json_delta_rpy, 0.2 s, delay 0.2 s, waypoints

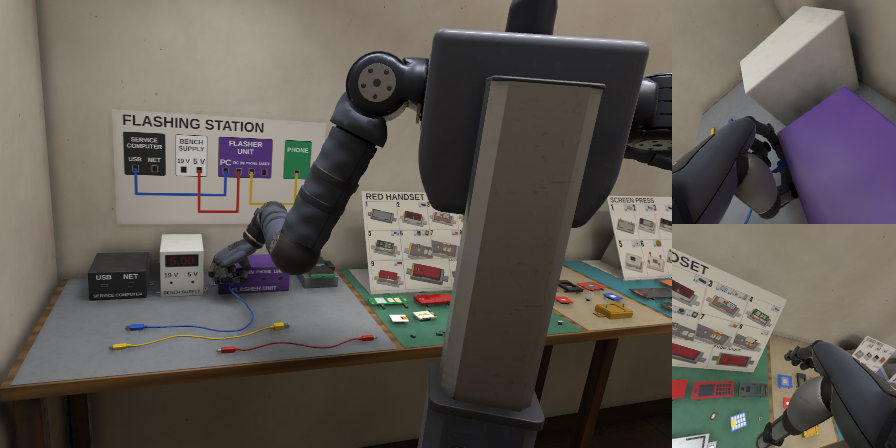R 492 -130 1116, 0 0 -100, 100 0 0, 96, tips 15 -12 123, 21 106 124, 4 106 125, -13 107 122, -28 104 102. L 292 582 834, 3 1 -100, 47 -89 1, 5, tips 19 -32 107, 20 -59 108, 6 -46 63, -10 -43 56, -22 -41 51. Base. Camera -783 142 1341, 95 15 -27, 18 -98 8

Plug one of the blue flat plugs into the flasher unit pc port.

{"right": {"position": {"x": 0.3, "y": -0.6, "z": -0.1}, "rotation": {"roll": 0.0, "pitch": 0.0, "yaw": -0.8}}, "left": {"position": {"x": -2.3, "y": -0.7, "z": -0.1}, "rotation": {"roll": 0.2, "pitch": -0.1, "yaw": -0.4}, "grip": 0.00, "thumb": {"thumb_x": 2.3, "thumb_y": -7.9, "thumb_z": -3.0}, "index": {"index_x": 0.1, "index_y": 7.2, "index_z": -4.1}, "middle": {"middle_x": 0.0, "middle_y": 1.0, "middle_z": 0.8}, "ring": {"ring_x": -0.1, "ring_y": -0.2, "ring_z": -0.3}, "little": {"little_x": 0.6, "little_y": 0.0, "little_z": 0.9}}, "base": {"forward": 0.1, "left": 0.0, "turn_left": 0.0}}
